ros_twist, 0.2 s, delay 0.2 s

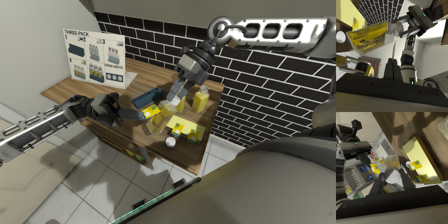R 348 -162 229, -11 64 -76, 20 -74 -64, 42. L 331 -34 219, -58 -82 3, 0 4 100, 0. Base. Head -24 52. Camera 109 -30 499, 56 -25 -79, -41 -91 0

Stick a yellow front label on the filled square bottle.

right_twist: {linear: {x: 0.000, y: 0.000, z: 0.000}, angular: {x: 0.00, y: 0.00, z: 0.00}}
right_gripper: {position: 0.032}
left_twist: {linear: {x: 0.007, y: -0.036, z: -0.035}, angular: {x: 0.00, y: 0.00, z: 0.00}}
left_gripper: {position: 0.000}
cmd_vel: {linear: {x: 0.000, y: 0.000}, angular: {z: 0.00}}
head: {pan: 0.00, tilt: 0.00}
